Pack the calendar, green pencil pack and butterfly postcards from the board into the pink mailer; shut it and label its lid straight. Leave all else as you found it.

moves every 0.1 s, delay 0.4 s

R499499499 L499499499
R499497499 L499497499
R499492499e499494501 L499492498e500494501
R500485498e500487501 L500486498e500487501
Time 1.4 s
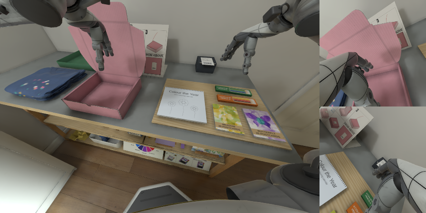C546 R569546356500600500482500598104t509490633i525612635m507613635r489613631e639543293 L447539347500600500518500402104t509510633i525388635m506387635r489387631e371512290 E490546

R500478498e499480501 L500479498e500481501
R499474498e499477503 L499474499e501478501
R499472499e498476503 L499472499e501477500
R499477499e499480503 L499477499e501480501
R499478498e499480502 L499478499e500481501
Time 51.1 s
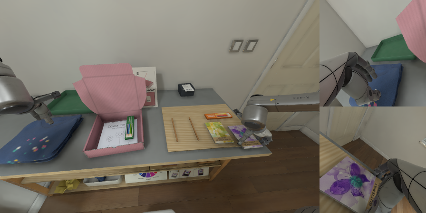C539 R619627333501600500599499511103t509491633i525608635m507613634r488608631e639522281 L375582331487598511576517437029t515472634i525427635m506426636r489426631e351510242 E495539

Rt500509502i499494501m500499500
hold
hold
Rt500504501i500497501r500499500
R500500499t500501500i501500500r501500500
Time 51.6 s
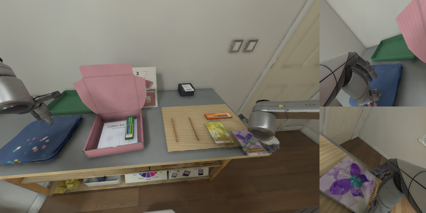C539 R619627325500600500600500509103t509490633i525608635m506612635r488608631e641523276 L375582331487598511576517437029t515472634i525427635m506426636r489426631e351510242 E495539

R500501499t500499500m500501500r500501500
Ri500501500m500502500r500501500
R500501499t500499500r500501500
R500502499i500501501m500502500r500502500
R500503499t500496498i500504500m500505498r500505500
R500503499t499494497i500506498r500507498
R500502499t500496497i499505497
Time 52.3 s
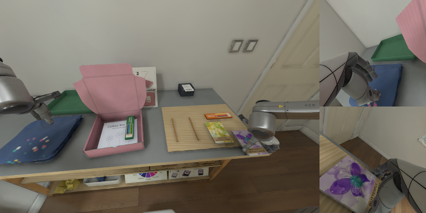C539 R619628325500600500600500509104t509488632i526609635m506612635r489609631e641523277 L375582331487598511576517437029t515472634i525427635m506426636r489426631e351510242 E495539

Rt500500499i499508496m500500499
Rt500502501i500508496m500499500
Rt500502501i500508495
Ri501504498
Ri500498500
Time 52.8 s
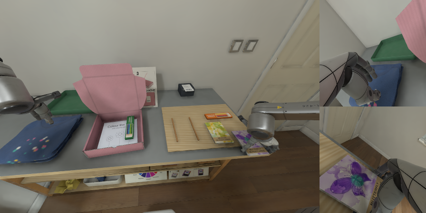C539 R619629325500600500600500509104t508483630i525614634m506617633r489617629e640523278 L375582331487598511576517437029t515472634i525427635m506426636r489426631e351510242 E495539

Rt500503502i500490504m500497502r500497502
Rt501507503i500487504m500494502r500494502
Rt501510503i500488503m500491502r500491502
Rt500501500i500492501m500489501r500490501
Ri500499501m500494501r500494500
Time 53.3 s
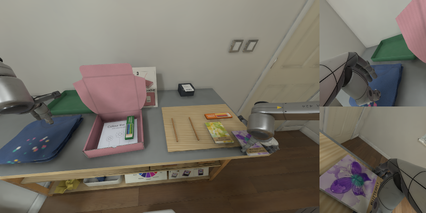C539 R619629325500600500600500509104t508486631i525618632m506616633r489617629e640523278 L375582331487598511576517437029t515472634i525427635m506426636r489426631e351510242 E495539

Rt500499500m500494501r500501500
Rm500494500
Rm500495500
Rt500506501i500498500m500499500r500499500
Rt500512503i500495501
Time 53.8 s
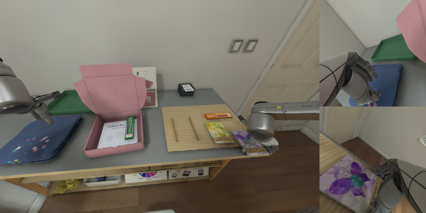C539 R619629325501600500600499509104t508487632i525608635m506608635r489607631e640523278 L375582331487598511576517437029t515472634i525427635m506426636r489426631e351510242 E495539

Rt500517504i499492502m500497501r500498500
Rt500516504i499492502m500495501r500498500
Rt500518504i499489501m500491500r500497501
Rt500518504m500491500
R500499499t500518504
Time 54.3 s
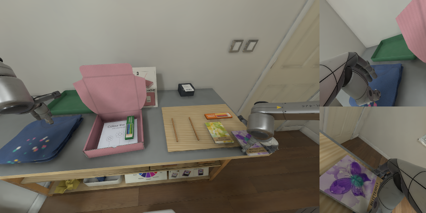C539 R619629325501600500600499509103t509488632i525608636m506608635r489608631e640523278 L375582331487598511576517437029t515472634i525427635m506426636r489426631e351510242 E495539

R500496499t500519504r500499500
R499490500t500519504
R496483501500498500500t500519504
R489477504500496500500t500519504
R481472508500493500500t499518504i500491502r500498500
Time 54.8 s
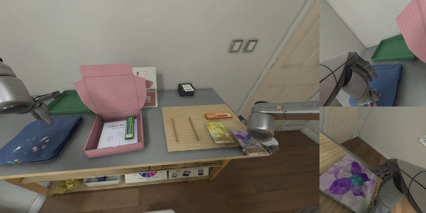C539 R619629325500600500600500509102t508488632i525607635m507607635r489608632e640523277 L375582331487598511576517437029t515472634i525427635m506426636r489426631e351510242 E495539

R470471513500490500500t499518504
R461473516500487500500t499518504e488488521
R454479515500486500500t499519504e483487531
R449485514500486500500t499519504e478488538
R446491512500486501500t499518504e473491542
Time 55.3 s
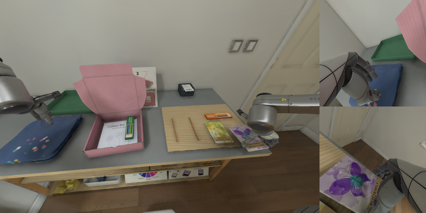C539 R611617329500600500598500519103t508488632i525607635m507607635r489608631e640520276 L375582331486598511576518437029t515472634i525427635m506426636r489426631e351510243 E495539

R445493512500486501500t499518504r500497501
R445493511501486501500t499518504
R445494511500487501500t499518504
R445494511500487501500t499518504r500499500
R445494512500486501500t499518504e458495536
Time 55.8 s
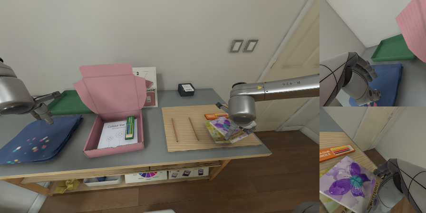C539 R588610335501600500591500541102t508488632i525607636m507607635r489608631e631515291 L375582331487598511576517437029t515472634i525427635m506426636r489426631e351510242 E495539

R445494511501486501500t499518504e459494532
R445494511501487501500t499518504r500498500e458494529
R446494511500487501500t499518504
R446494511500487500500t499518504
R446493512500486501500t499518504
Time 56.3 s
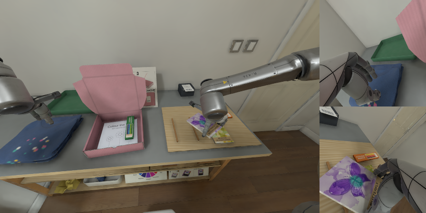C539 R556607342501600500577500564103t508488632i525607636m507607635r489608631e607511315 L375582331487598511576517437029t515472634i525427635m506426636r489426631e351510242 E495539

R446493512500486501500t499518504r500497501
R446494511501487501500t499518504
R445494511501487501500t499518504e459499513
R446495510501486501500t499518504r500499500e460499510
R446495508501486501500t499518504
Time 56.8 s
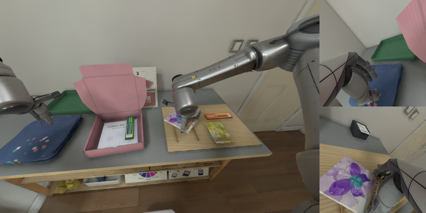C539 R527604348501600499559500581103t508488632i525607636m507607635r489608631e585510326 L375582330487598511576517437029t515472634i525427635m506426636r489426631e351510242 E495539

R446497505500485502500t499518504
R446498501500485502500t499518504r500498500
R446500498501485501500t499518504
R445500497501485501500t499518504
R444501496501485501500t499518504r500497501
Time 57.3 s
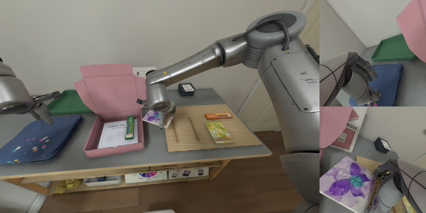C539 R497603352501600499537500593103t508488632i525607636m507607635r489608631e563511331 L375582330487598511576517437029t515472634i525427635m506426636r489426631e351510242 E495539

R445501496501485502500t499517504
R445501496500485502500t499517504
R446501497500485501500t499518504r500498500
R447501497501485501500t499518504m500493501r500499500
R449500497501486502500t499518504
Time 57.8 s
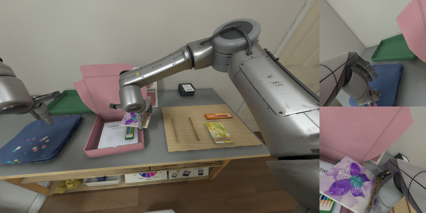C539 R468604351501600500511500599103t508488632i525607636m507607635r489607631e542514333 L376582330487598511576517437029t515472634i525427635m506426636r489426631e352510242 E495539

R458499497501488502500t499517504r500498500
R471500498501491502500t499517503
R483500499501495502500t499517504
Rt499517504r500497501
R500498500500500501500t499517504
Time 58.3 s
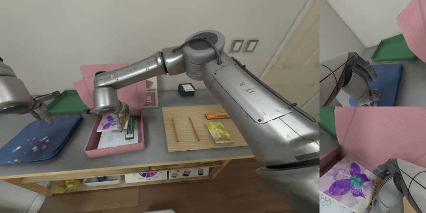C539 R440604349501600500486501599102t508488632i525606636m507607635r489608631e524520330 L376582330487598511576517437029t515472634i525427635m506426636r489426631e352510242 E495539

Rt499517504
Rt499517504r500499500
R501505500t499517504
R501516502t499517504
R500528503t499517504r500498500
